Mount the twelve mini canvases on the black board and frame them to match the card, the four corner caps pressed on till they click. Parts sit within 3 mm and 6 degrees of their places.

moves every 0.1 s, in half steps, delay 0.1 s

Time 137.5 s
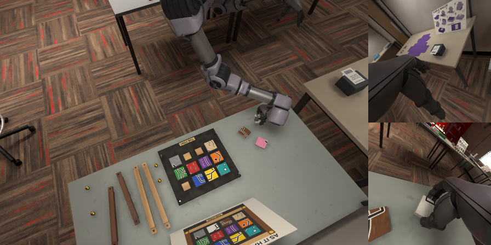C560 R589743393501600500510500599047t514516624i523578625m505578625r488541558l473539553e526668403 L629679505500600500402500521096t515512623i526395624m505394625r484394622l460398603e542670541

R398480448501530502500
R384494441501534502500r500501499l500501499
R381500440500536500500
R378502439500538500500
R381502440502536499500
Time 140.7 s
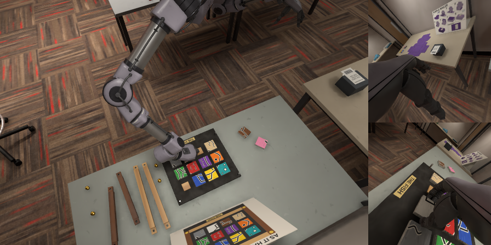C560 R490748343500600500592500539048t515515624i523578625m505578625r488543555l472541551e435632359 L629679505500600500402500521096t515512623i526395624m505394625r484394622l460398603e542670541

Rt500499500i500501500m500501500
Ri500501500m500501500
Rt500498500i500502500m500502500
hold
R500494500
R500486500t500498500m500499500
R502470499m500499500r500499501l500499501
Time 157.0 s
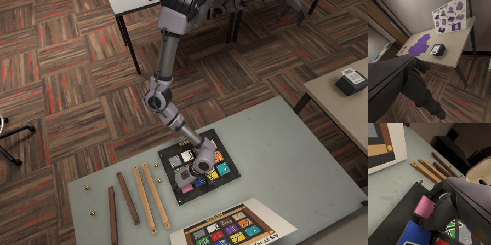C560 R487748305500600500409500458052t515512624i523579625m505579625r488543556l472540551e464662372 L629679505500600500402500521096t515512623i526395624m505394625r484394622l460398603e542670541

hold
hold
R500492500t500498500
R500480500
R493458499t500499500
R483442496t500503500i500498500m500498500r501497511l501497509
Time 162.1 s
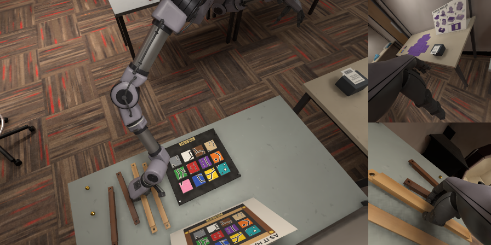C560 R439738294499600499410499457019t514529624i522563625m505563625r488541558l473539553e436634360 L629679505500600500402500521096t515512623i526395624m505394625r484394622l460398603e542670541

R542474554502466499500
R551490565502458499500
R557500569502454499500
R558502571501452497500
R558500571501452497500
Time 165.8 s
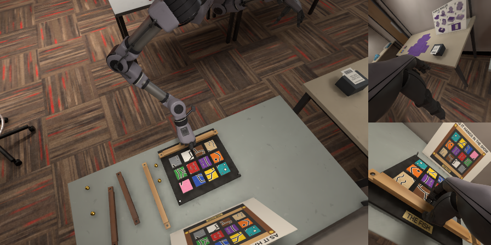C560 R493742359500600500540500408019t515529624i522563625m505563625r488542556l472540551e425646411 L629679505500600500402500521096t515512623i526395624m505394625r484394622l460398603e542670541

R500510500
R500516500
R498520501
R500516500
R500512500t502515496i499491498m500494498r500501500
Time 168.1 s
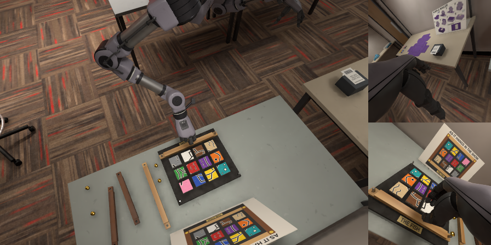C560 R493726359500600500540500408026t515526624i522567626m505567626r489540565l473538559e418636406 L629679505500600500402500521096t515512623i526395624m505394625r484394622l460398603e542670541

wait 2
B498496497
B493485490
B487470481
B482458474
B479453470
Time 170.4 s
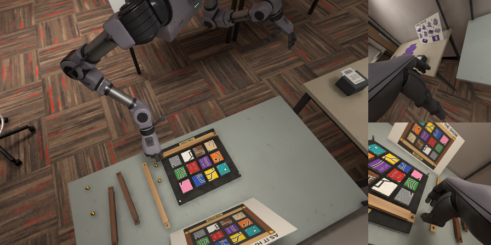C560 R455730340500600500528500404026t515526624i522567626m505567626r489540566l473538559e387638397 L610682467500600500406500534096t515512623i526395624m505394625r484394622l460398603e528673514

R500530500e499530498 L500530500e502532499
R500514500e499514498 L500514500e502516499
hold
hold
R506500498500496500500i500501500m500501500
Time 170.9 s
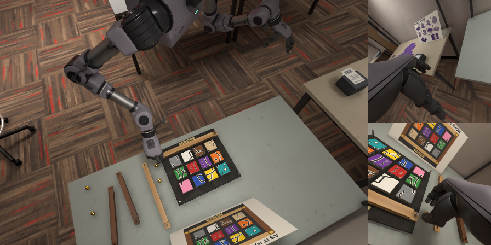C560 R455735340500600500528500404026t515526624i522567626m505567626r489540566l473538559e387644396 L610687467500600500406500534096t515512623i526395624m505394625r484394622l460398603e528679514

R515500494500490500500t500496500i500504500m500504500
R536500483500474500500
R557500471500458500500
R576500459500442500500
R586500453500432500500
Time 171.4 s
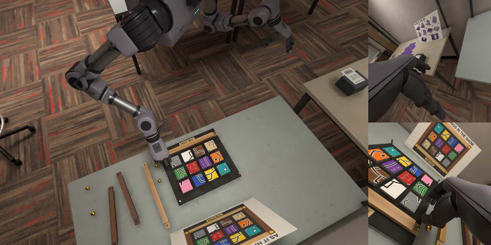C560 R467735334500600500556500417033t515522624i523571626m505571626r489540566l473538559e389649387 L610687467500600500406500534096t515512623i526395624m505394625r484394622l460398603e528679514

R589500449500426500500
R581500450500426500500
R570500451500428500500
R560500451500432500500
R544500449501432502500
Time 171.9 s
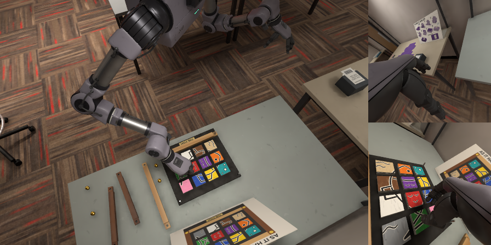C560 R487735321500600500594500466034t515522624i523571626m505571626r489540566l473538559e397653366 L610687467500600500406500534096t515512623i526395624m505394625r484394622l460398603e528679514

R519500448501434502500
R484500448500436500500
R451500451502442499500
R418500454503454501500
R395500462503466501500
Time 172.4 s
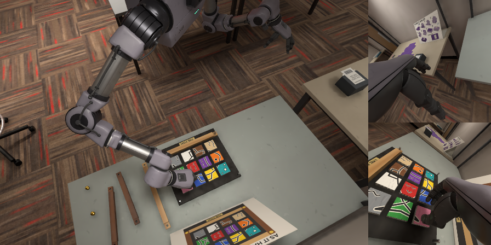C560 R485735307501600499597500523034t515522624i523571626m505571626r489540566l473538559e406642338 L610687467500600500406500534096t515512623i526395624m505394625r484394622l460398603e528679514

R381502470503476501500
R381506475501484502500
R391522479501488502500
R411538485503492501500
R441538494503496501500
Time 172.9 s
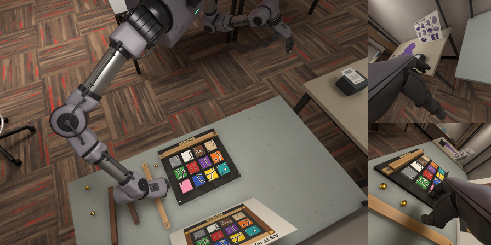C560 R456738299501600499591500540034t515522624i523571626m505571626r489540566l473538559e407625327 L610688466500600500406500534096t515512623i526395624m505394625r484394622l460398603e528679514

R469526498
R486514497
hold
hold
hold
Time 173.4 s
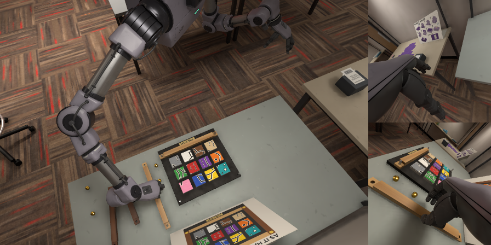C560 R450743299501600500591500541034t515522624i523571626m505571626r489540566l473538559e407633331 L610687467500600500406500534096t515512623i526395624m505394625r484394622l460398603e528679514

R500508500501498502500
R501518502
R501528502
R500532500t500503500i500497500m500498500
R500528500t500507500i499494500m500494500
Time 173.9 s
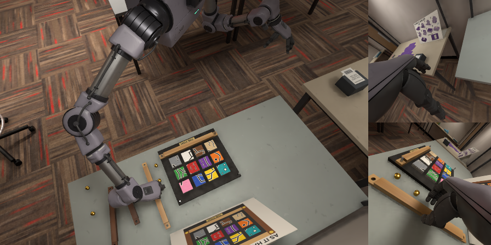C560 R450748299500600500591500542034t515522624i523571626m505571626r489540566l473538559e408638334 L610687467500600500406500534096t515512623i526395624m505394625r484394622l460398603e528679514

R500522500
R500512500t500505500i499494500m500494500
Rt500505500i499494500m500494500
Rt501500500i500498500m500499500
Rt501508497i500496498m500497498r500500499
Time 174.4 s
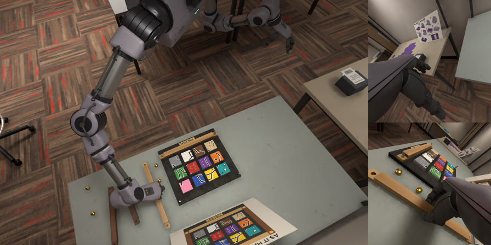C560 R450751299500600500591500542021t514528625i522564626m505564626r489540566l473538559e410644336 L610687467500600500406500534096t515512623i526395624m505394625r484394622l460398603e528679514

Rt502516495i499493497m500494497r500500497l500500497
Rt502522493i499490497m500491496
Rt502520494i499490497r500500497
Ri499489497m500491496r500500497l500500498
Rl500500498
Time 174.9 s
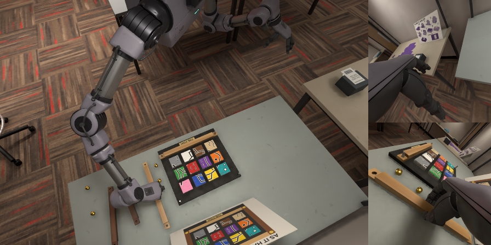C560 R450751299500600500591500542019t515530624i522564626m505564625r489540562l473538556e410644336 L610687467500600500406500534096t515512623i526395624m505394625r484394622l460398603e528679514

Rr500500497l500500498
R500498500
R500490500r500501497l500501498
R500480500
R506458498
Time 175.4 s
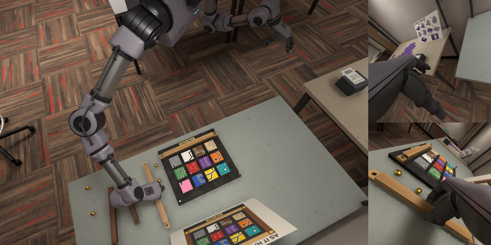C560 R450749299500600500591500542019t515530624i522564626m505564625r488541558l473539553e409641335 L610687467500600500406500534096t515512623i526395624m505394625r484394622l460398603e528679514

R519440499500502500500r500501498l500501498
R539436501500506500500
R559448506500510500500
R577468508500516500500
R587488506502522499500
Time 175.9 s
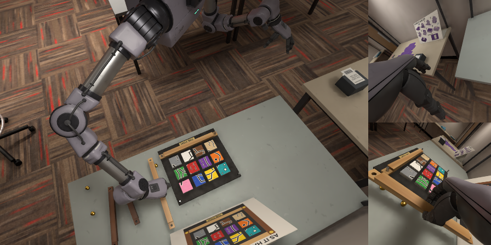C560 R460736299499600500593501537019t515530624i522564626m505564625r488542556l472540551e407625327 L610687467500600500406500534096t515512623i526395624m505394625r484394622l460398603e528679514

R592498507502530499500
R587500506499536498500
R576500505497538499500
R571500505497542499500
R565500505497544499500
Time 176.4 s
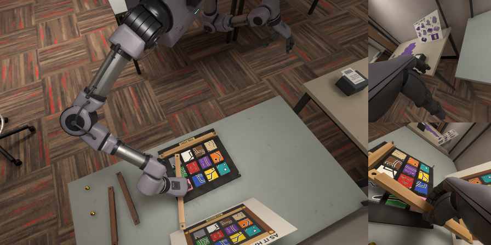C560 R485735301499600501600501502019t515530624i522564626m505564625r488542556l472540551e407640337 L610687467500600500406500534096t515512623i526395624m505394625r484394622l460398603e528679514

R558500504499546498500
R555500503499548498500
R551502502498548501500
R549502503498550501500
R549502503498550501500
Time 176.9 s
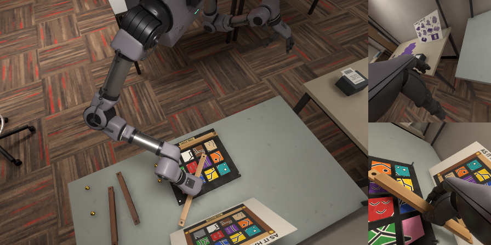C560 R499735302500600501593501462019t515530624i522564626m505564625r488542556l472540551e411657350 L610687467500600500406500534096t515512623i526395624m505394625r484394622l460398603e528679514

R547502504498550501500
R546504502498552501500
R543504504499552503500
R543502504499550503500
R536502504499542503500
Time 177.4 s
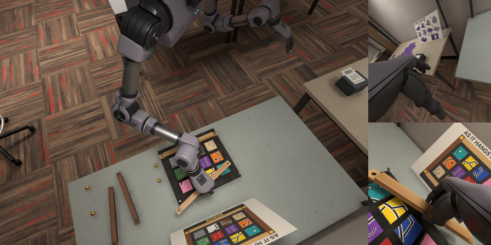C560 R513735303500600501561500421019t515530624i522564626m505564625r488542556l472540551e432677370 L610687467500600500406500534096t515512623i526395624m505394625r484394622l460398603e528679514

R529504503499538503500
R520508502498526501500
R514510503500514500500
R504512500501506502500
R500514500
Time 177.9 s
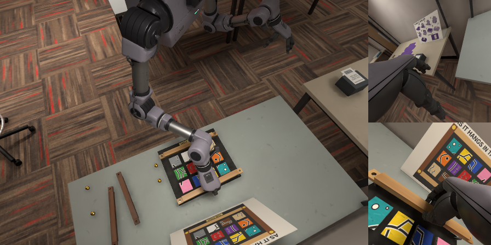C560 R518736303500600501543501410019t515530624i522564626m505564625r488542556l472540551e442681375 L610687467500600500406500534096t515512623i526395624m505394625r484394622l460398603e528679514

R500508500
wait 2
R500500500
hold
R500500500500502500500
R500500500499502498500
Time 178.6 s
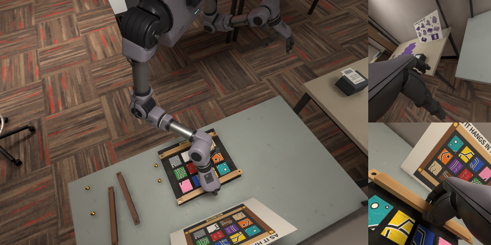C560 R518738303500600501543501410019t515530624i522564626m505564625r488542556l472540551e443682376 L610687467500600500406500534096t515512623i526395624m505394625r484394622l460398603e528679514

hold
hold
R499500498499502498500
R499500498501502497500
hold
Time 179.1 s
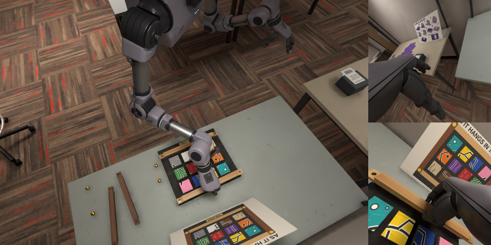C560 R518738303501600500542500409019t515530624i522564626m505564625r488542556l472540551e443682376 L610687467500600500406500534096t515512623i526395624m505394625r484394622l460398603e528679514

R500500500
hold
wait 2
R500502500
Rt501519494i499489496m500492497r500501500l500501500
R500504500
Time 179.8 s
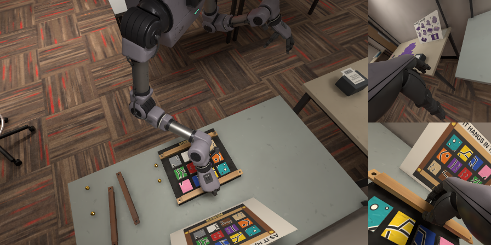C560 R518738303502600501541500409019t515530624i522564626m505564625r488542556l472540551e443682376 L610687467500600500406500534096t515512623i526395624m505394625r484394622l460398603e528679514

R499508498499500498500
R499510498
R500510500
R500510500
R500510500
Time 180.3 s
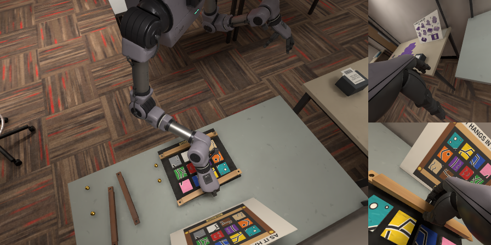C560 R518741303502600500541499409019t513530624i522563625m505564625r488543556l472541551e443682376 L610687467500600500406500534096t515512623i526395624m505394625r484394622l460398603e528679514

R498510501
R498512501
hold
R499510503
Rt504520494
hold
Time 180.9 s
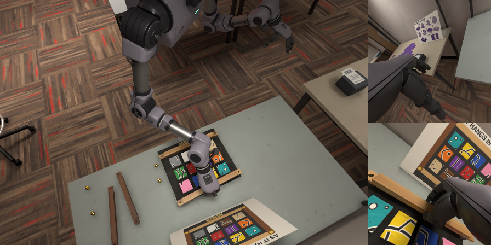C560 R518741303503600500541499409019t513529624i522562625m505563625r488543556l472541551e443682376 L610688466500600500406500534096t515512623i526395624m505394625r484394622l460398603e528679514

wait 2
R497510503
R496512506502502499500
R496512506502504499500
R497512508
R495514509502502499500
hold
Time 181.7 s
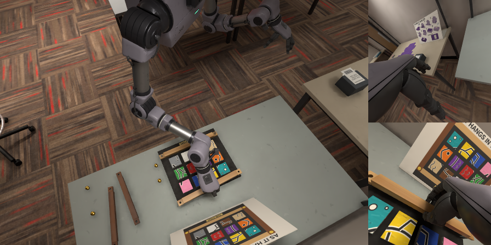C560 R518741303503600500540499408019t513529624i522562625m505563625r488543556l472541551e443682377 L610687466500600500406500534096t515512623i526395624m505394625r484394622l460398603e528679514

R495514509503502501500
Rt505520494
hold
hold
R495510509502502499500
R496506506
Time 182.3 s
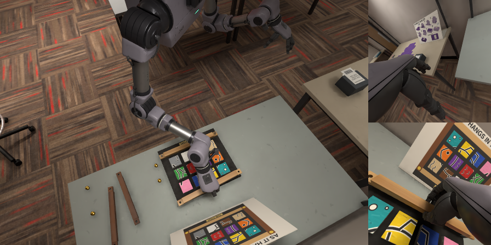C560 R518741303504600500539499408019t514530624i522563625m505564625r488543556l472541551e443682377 L610687466500600500406500534096t515512623i526395624m505394625r484394622l460398603e528679514

R498502505503504501500
R500496504
R501490502502504499500
R501486497
R501488497500502500500
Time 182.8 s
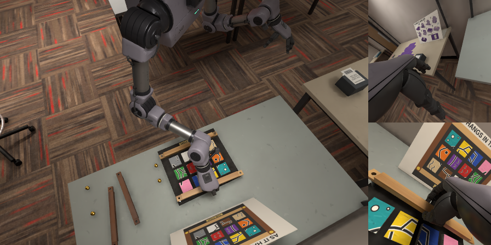C560 R518739303504600502536500407019t515529624i522563625m505563625r488543556l472541551e443682377 L610687467500600500406500534096t515512623i526395624m505394625r484394622l460398603e528679514

R502492499500502500500
R500496500
hold
hold
hold
R500500500500498500500
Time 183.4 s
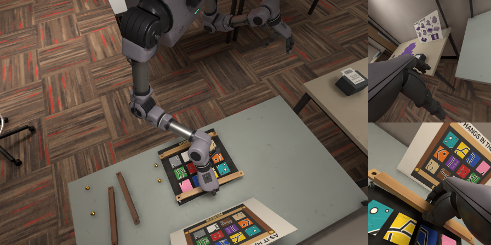C560 R518738303504600502536500407019t515529624i522563625m505563625r488543556l472541551e443682376 L610687467500600500406500534096t515512623i526395624m505394625r484394622l460398603e528679514

hold
R502500499498496501500
R502500499499494503500
R502500499499494503500
R502498499499494503500
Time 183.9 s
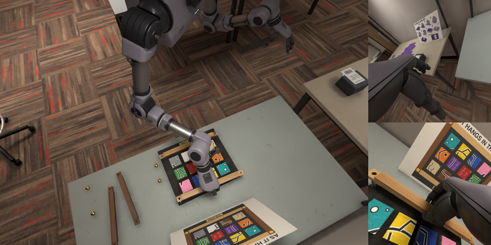C560 R518738303504600501539500408019t515529624i522563625m505563625r488543556l472541551e443682376 L610687467500600500406500534096t515512623i526395624m505394625r484394622l460398603e528679514

hold
R500500500500496500500
hold
hold
hold
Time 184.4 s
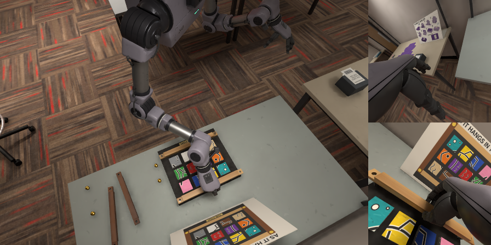C560 R518738303503600501542500409019t515529624i522563625m505563625r488543556l472541551e443681376 L610687467500600500406500534096t515512623i526395624m505394625r484394622l460398603e528679514

hold
R500502500
R500506500
R501510502
R503510501t502520493i499490497
R502510499
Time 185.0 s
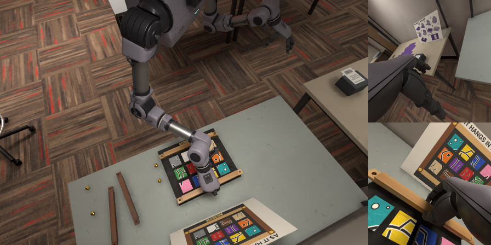C560 R518740303502600501542500409019t515529624i522563625m505563625r488543556l472541551e443682376 L610687467500600500406500534096t515512623i526395624m505394625r484394622l460398603e528679514

R500510500
R500508500
R498510501
R498510501
hold
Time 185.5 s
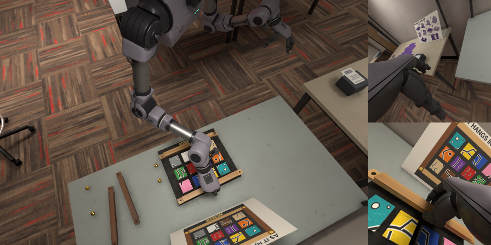C560 R518741303503600501542500409019t515529624i522563625m505563625r488543556l472541551e444682376 L610687467500600500406500534096t515512623i526395624m505394625r484394622l460398603e528679514

hold
R498506501
R498504501
R498500501500502500500
R498494501
R500490500
R499486498
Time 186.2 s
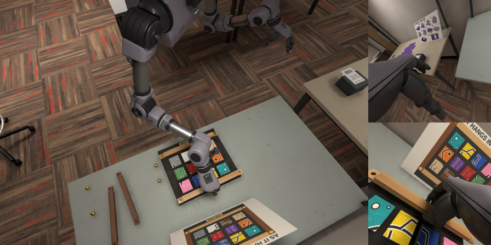C560 R518740303503600501541500409019t515529624i522563625m505563625r488543556l472541551e443682376 L610687467500600500406500534096t515512623i526395624m505394625r484394622l460398603e528679514

R500490500
R500494500
hold
hold
hold
hold
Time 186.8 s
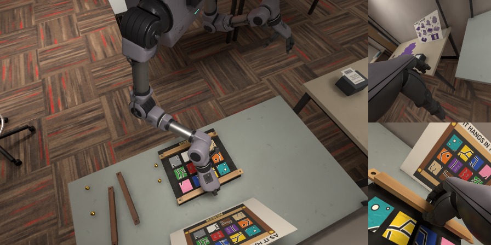C560 R518739303503600501542500409019t515530624i522563625m505563625r488543556l472541551e443682376 L610687467500600500406500534096t515512623i526395624m505394625r484394622l460398603e528679514

R500502500501502502500
R499506498
R499508498
R499510498499500503500
R500512500
R502510499
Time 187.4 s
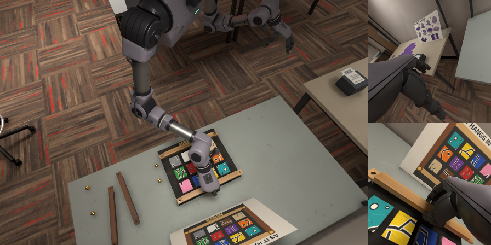C560 R518740303501600501541500409019t515530624i522563625m505563625r488543556l472541551e444682376 L610687467500600500406500534096t515512623i526395624m505394625r484394622l460398603e528679514

R500508500
R500508500
R500506500
hold
hold
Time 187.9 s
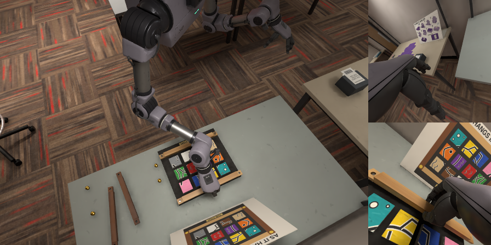C560 R518743303501600501541500409019t514530624i522563625m505563625r488543556l472541551e445682376 L610687467500600500406500534096t515512623i526395624m505394625r484394622l460398603e528679514

R500504500
R500510500
R500516500
R500520500
R500516500
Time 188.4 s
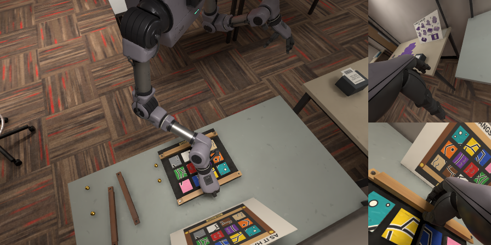C560 R518746303501600501541500409019t514530624i522563625m505563625r488543556l472541551e446682377 L610687467500600500406500534096t515512623i526395624m505394625r484394622l460398603e528679514

R500512500t502515496i500492498m500494498
R502508499t501505499i500497500m500498500
R500506500t500499500i500501500m500501500
hold
Rm500501500
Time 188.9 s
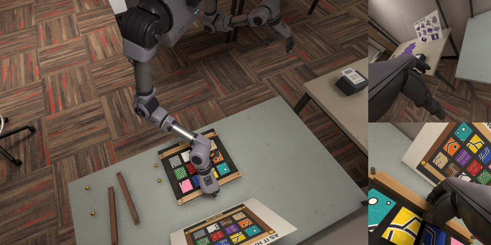C560 R518748303501600501541500409022t514527624i522564625m505565625r488543556l472541551e447682377 L610687467500600500406500534096t515512623i526395624m505394625r484394622l460398603e528679514

R500502500t500499500i500501500m500501500
Ri500501500m500501500
R500498500i500501500
R500490500
R499480498m500501500r500500501l500500501
R497460497500502500500i500501500r500498504l500498504
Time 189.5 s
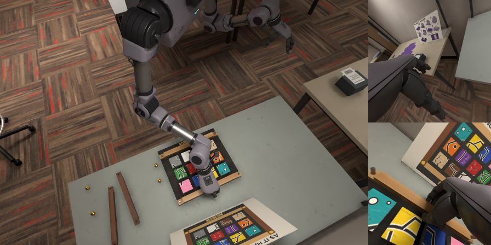C560 R518747303501600501541500409024t514527624i522566625m505566625r488543556l472541551e446682377 L610687467500600500406500534096t515512623i526395624m505394625r484394622l460398603e528679514

R490444498500504500500t500499500i500502500m500502500
R468448492500514500500t501496500i500505500m500504500r500499505l500498504
R444462485500524500500m500504500r500499505l500499504
R412480477501536502500r500499505l500499504
R390496471501548502500
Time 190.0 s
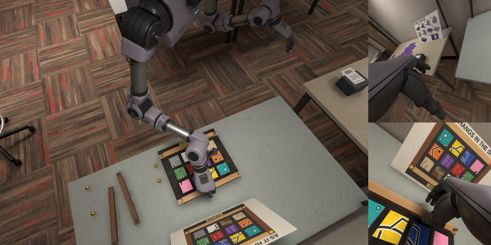C560 R511736301501600500531500405031t515524624i523570625m505570625r489541562l473538556e438680374 L610687467500600500406500534096t515512623i526395624m505394625r484394622l460398603e528679514

R377500467501554502500r500500502
R373500467501554502500l500500501
R372500465501556502500
R370500466500556500500
R370500466500556500500
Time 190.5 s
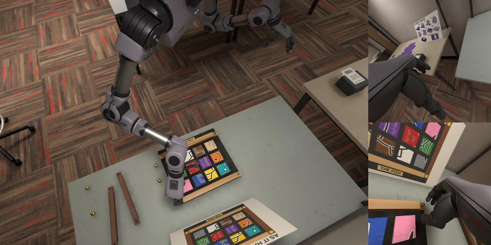C560 R478735292501600501482501402033t515523624i523571625m505571625r489540566l473538559e417668364 L610687467500600500406500534096t515512623i526395624m505394625r484394622l460398603e528679514

R368500465501556502500
R374500464501556502500
R372500465501556502500
R373500467501556502500
R370500466501556502500
